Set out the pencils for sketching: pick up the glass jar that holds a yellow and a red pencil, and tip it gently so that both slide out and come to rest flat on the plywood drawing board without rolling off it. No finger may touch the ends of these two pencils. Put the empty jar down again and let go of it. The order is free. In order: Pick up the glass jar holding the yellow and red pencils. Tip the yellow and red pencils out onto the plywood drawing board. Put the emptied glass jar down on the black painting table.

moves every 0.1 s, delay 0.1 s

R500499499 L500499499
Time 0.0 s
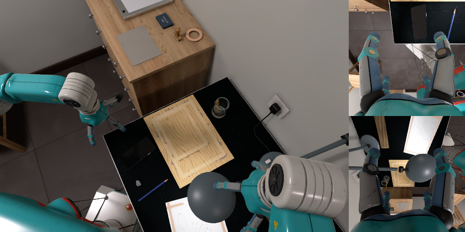C566 R544625258500600500404500529126t500427623i572500623m500572623r428500623e527594191 L444671318500600500596500470126t500573623i573500623m500427623r427500623e374635325

R503498498e504503499
R509498496500502499500e510509498
R517498492501504498500e512511497
R525498488501505498500e509510495
R534501485501507498500e507508494
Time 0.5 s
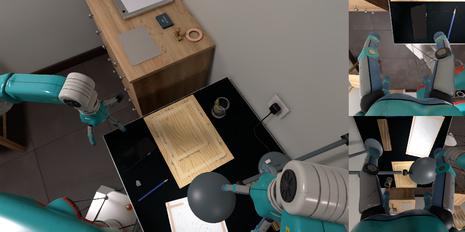C566 R550625256502600501406502533126t500427623i572500623m500572623r428500623e531597190 L444671318500600500596500470126t500573623i573500623m500427623r427500623e374635325

R542506481501509498500e506508493
R547512479501512499500
R547518480502514500500
R544525483503515502500
R540531486503516504500
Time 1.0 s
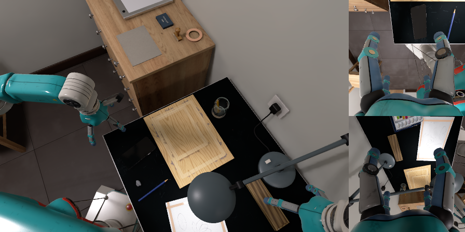C566 R574632246503600504415500553126t500427623i572500623m500572623r428500623e535602187 L444671318500600500596500470126t500573623i573500623m500427623r427500623e374635325

R534536492504517506500
R528539498506518508500
R521541504508518510500
R515541510509518510500
R508541516509518511500
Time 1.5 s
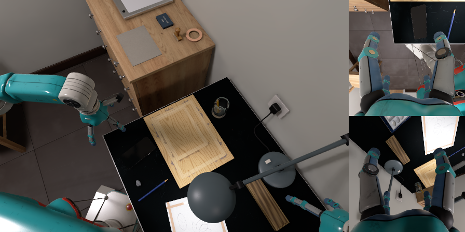C566 R590653245490598516438481576126t500427623i572500623m500572623r428500623e543612187 L444671318500600500596500470126t500573623i573500623m500427623r427500623e374635325

R502539520510518511500
R497537524511517511500
R493534527511516510500
R490531530512516510500
R488529532512516510500
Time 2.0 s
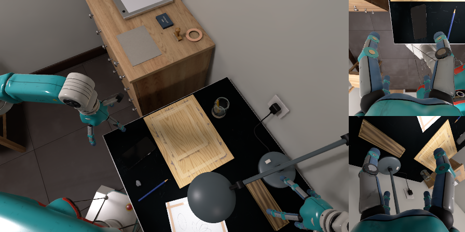C566 R590673257480590538469458585126t500427623i572500623m500572623r428500623e547618188 L444671318500600500596500470126t500573623i573500623m500427623r427500623e374635325

R487526533512515509500
R485525534512515509500
R483522535512515508500
R482520537512515507500
R482519537512514507500
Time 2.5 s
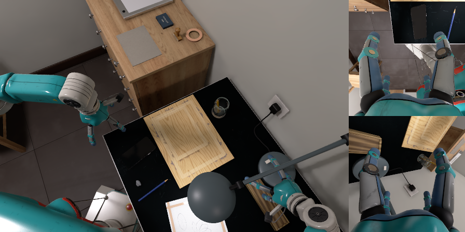C566 R581689279480573565506435575126t500427623i572500623m500572623r428500623e550624190 L444671318500600500596500470126t500573623i573500623m500427623r427500623e374635325

R482517537513514507500
R481515537512515506500
R481513537512515505500
R481512537512515505500
R481512537511515505500
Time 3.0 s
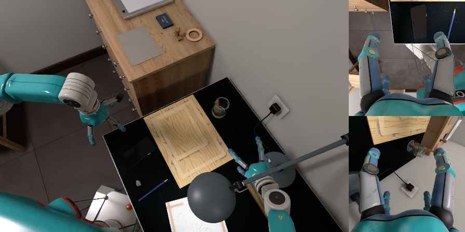C566 R571698300493554584533422553126t500427623i572500623m500572623r428500623e555634194 L444671318500600500596500470126t500573623i573500623m500427623r427500623e374635325

R480510537511515505500
R480508536511515505500
R481508534510516505500e504550517
R480507534510517505500t500501500i499500500m500499500r501500500e500555522
R480507533510518504500t500505500i495500500m500495500r505500500e495556527
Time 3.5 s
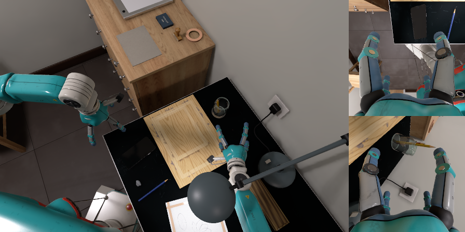C566 R560704321514537592553419524126t500427623i572500623m500572623r428500623e559655203 L444671318500600500595500470126t500573623i573500623m500427623r427500623e374635325

R479504531510518504500
R478505528509519505500t500504500i496500500m500496500r504500500
R478505526508520505500t500503500i497500500m500497500r503500500
R476504522506521505500t500502501i496500501m500496501r504500501e474543541
R475504516505521506500t500506501i489500502m500489502r511500502e472536540
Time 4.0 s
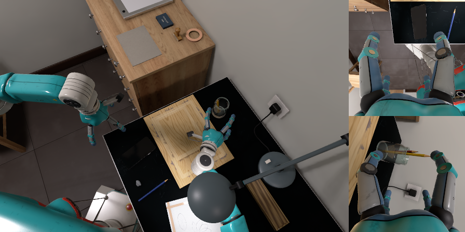C566 R550707336541525588563423493120t500433623i566500624m500566624r434500624e552685221 L444671318500600500596500470126t500573623i573500623m500427623r427500623e374635325

R476504509504519507500t500499500i499500500m500499500r501500500e472529534
R479505503502516506500t500504501i494500501m500494501r506500501e475522526
R484503499501512504500t500498499i504500498m500504498r496500498
R489502497500507503500t500503500i496500500m500496500r504500500
R494500498500503502500t500498499i505500499m500505499r495500499
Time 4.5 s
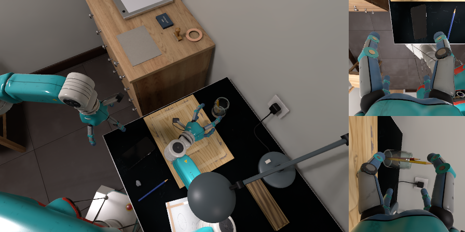C566 R539710340565527571565431467111t500437624i561500624m500561624r439500624e538699237 L444671318500600500596500470126t500573623i573500623m500427623r427500623e374635325

Ri504500499m500504499r496500499
hold
hold
hold
hold
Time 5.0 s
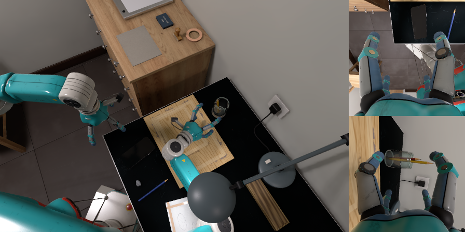C566 R538711340565528570565432466116t500435623i564500623m500564623r436500623e537700238 L444671318500600500596500470126t500573623i573500623m500427623r427500623e374635325

R500498499
R500497498
hold
hold
R500499500
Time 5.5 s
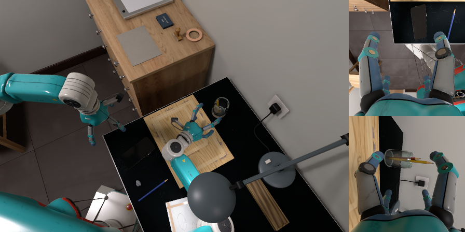C566 R538710340565528570565432466116t500435623i565500623m500565623r435500623e537700238 L444671318500600500596500470126t500573623i573500623m500427623r427500623e374635325

R503501503501501500500
R507503506
R513507512
R519510518
R522513522e497496512
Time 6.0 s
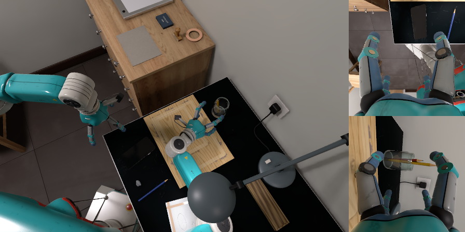C566 R542713344566527570565432465116t500435623i565500623m500565623r435500623e536701240 L444671318500600500596500470126t500573623i573500623m500427623r427500623e374635325

R522514523e496495515
R519513520
R516510516
R513508513
R510506511t500505500i496500500m500496500r504500500
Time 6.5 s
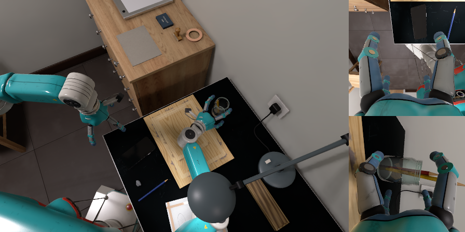C566 R553721355566527570565432465116t500435623i565500623m500565623r435500623e533699247 L444671318500600500596500470126t500573623i573500623m500427623r427500623e374635325

R508505508i495500500m500495500r505500500
R506503506t500505500i495500500m500495500r505500500
R504502504i495500500m500495500r505500500
R503501503t500502500i496500500m500496500r504500500
R502499501t500502500
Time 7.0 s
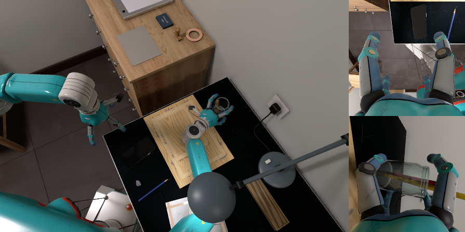C566 R557723359566527570565432465105t500440623i559500623m500559623r441500623e531698251 L444671318500600500596500470126t500573623i573500623m500427623r427500623e374635325

Rt500502500
Rt500501500i495500500m500495500r505500500
Rt500505501i489500501m500489501r511500501
Rt500504500i495500500m500495500r505500500
Rt500502500i495500500m500495500r499500500
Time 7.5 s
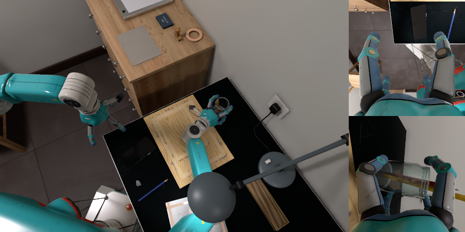C566 R557724360566527570565432465096t500443624i553500623m500553623r447500623e530698251 L444671318500600500596500470126t500573623i573500623m500427623r427500623e374635325

Rt500498500i496500500m500496500r498500500
Rt500498500i495500500m500495500
Ri495500500m500495500
Ri501500500m500495500
Rt500505500i498500500m500498500r502500500
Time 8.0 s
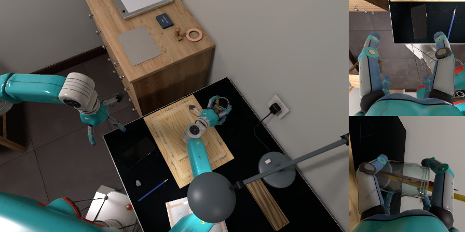C566 R557724360566527570565432465090t500443624i547500623m500546623r446500623e530698251 L444671318500600500596500470126t500573623i573500623m500427623r427500623e374635325

Rt500510500i491500499m500492499r509500500
Rt500514499i484500498m500486498r515500500
Rt500514499i483500497m500483497r517500499
Ri485500498
R500495499
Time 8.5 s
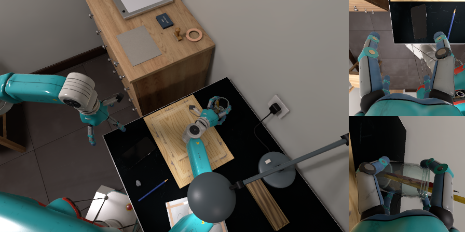C566 R557724360566528570565432465083t500447623i544500623m500544623r448500623e530698251 L444671318500600500596500470126t500573623i573500623m500427623r427500623e374635325

R500491499
R500486500
R499483500 L499498499
R499484499e505493501
R500487499i492501499m499490499r516501499
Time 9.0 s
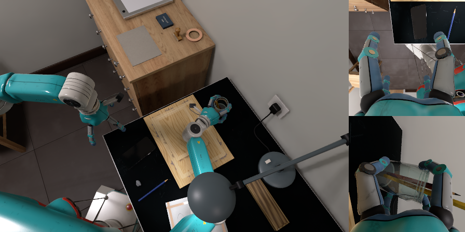C566 R557719360566528570565432465079t500447623i540500623m500540622r449500623e532697251 L444671318500600500596500470126t500573623i573500623m500427623r427500623e374635325

R500492499
hold
Rm499490498
Rm498490498
Rm498490498
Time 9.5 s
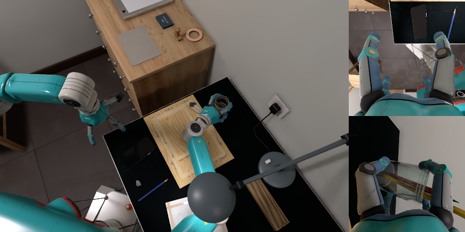C566 R557716360566527570565432465079t500447623i540500623m500540623r449500623e533695251 L444671318500600500596500470126t500573623i573500623m500427623r427500623e374635325

R499497500500501502500m498490499
R499496500499503505500m498490499
R498493499497505509500m497490499
R495492498495506513500m497490498
R490490498494507518500m497490498
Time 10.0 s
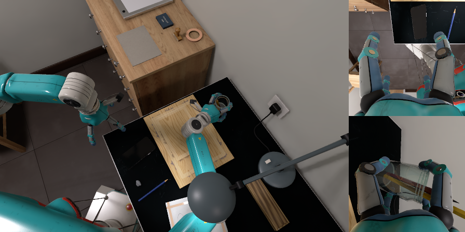C566 R557715359566537565570438464079t500447623i540500623m500540623r449500623e532694252 L444671318500600500596500470126t500573623i573500623m500427623r427500623e374635325

R486489497493508521500m497490498
R481489496492508523500m496490498
R477490495492508524500m496490498e494488516
R472491494492507525500m496490498r517500499
R469492493493507525500m496490499
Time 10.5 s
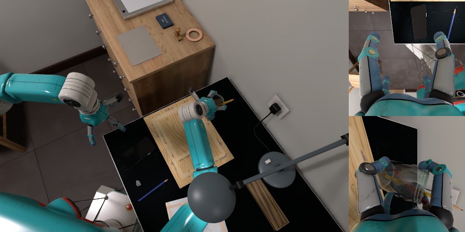C566 R548712358554567550584463460079t500447623i540500623m500540623r449500623e529689260 L444671318500600500596500470126t500573623i573500623m500427623r427500623e374635325

R465494491494507524500i492499499m496490499r517499499
R461498490495507524500i492499499m496490499r517499499
R459502490496507524500i493499499m496490498r517499499
R458506490496508523500i493499499m496490498r517499499
R459510490497507523500i493499499m495490498r517499499e487513501
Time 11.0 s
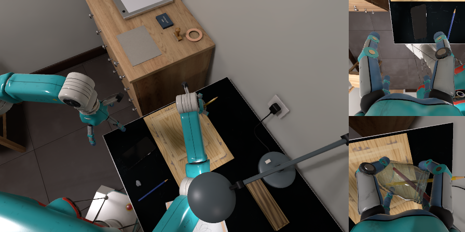C566 R525712352518592536586503450079t500447623i540500623m500540623r449500623e523689266 L444671318500600500596500470126t500573623i573500623m500427623r427500623e374635325

R460513490497506524500i493499499m495490498r517499499e488515497
R463515489497505524500t499512500i493499499m495490498r517499499
R465515491498504524500t499512500i493499499m495490498r517499499
R472514492499504523500t499512500i494499499m495490498r517499499
R478512494500503522500t499512500i494499500m495490499r516499499
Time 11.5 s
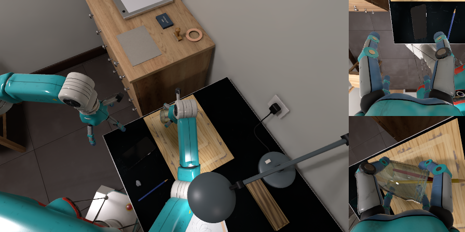C566 R503721347478593531572536441079t500448623i540500623m500540623r449500623e515698264 L444671318500600500596500470126t500573623i573500623m500427623r427500623e374635325

R485508495500502520500t499512500i494499500m495490499r516499499
R491504496500501518500t499512500i494499499m495490499r517499499
R495500498500501516500t499512500i493499499m495490498r516499499
R498498499501501514500t499512500i494499499m495490498r516499499
R500496499501500511500t499512500i494499499m494490498r516499499
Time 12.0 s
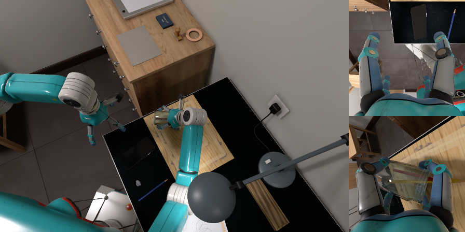C566 R496724346451581531554557438079t500448623i541500623m500540623r449500623e511705261 L444671318500600500596500470126t500573623i573500623m500427623r427500623e374635325

R501496499501500510500t499512500i494499499m494490499r516499499
R501496499501500510500t499512500i494499499m494490499r516499499
R500497499501500509500t499512500i494499499m494491499r516499499
R500497499501500509500t499511500i494499499m494490498r516499499
R500498499501500509500t499511500i494499499m494490498r516499499
